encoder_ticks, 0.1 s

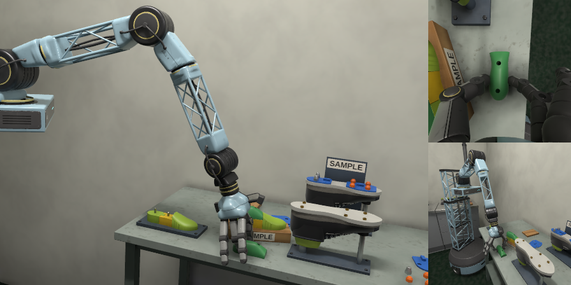R joints 25 66 -3 87 28 6 75, 793 -361 29, 33 -15 -93, -59 -80 -8, 34, tips 0 -31 175, 30 115 164, 0 27 177, -30 115 165. Torso joints 680. Camera 316 -1562 629, 27 94 -21, 96 -26 7
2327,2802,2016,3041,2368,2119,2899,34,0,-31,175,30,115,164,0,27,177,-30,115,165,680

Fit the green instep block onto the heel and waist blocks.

2327,2799,2015,3043,2368,2120,2899,20,0,-19,172,30,107,169,0,8,171,-30,107,170,680
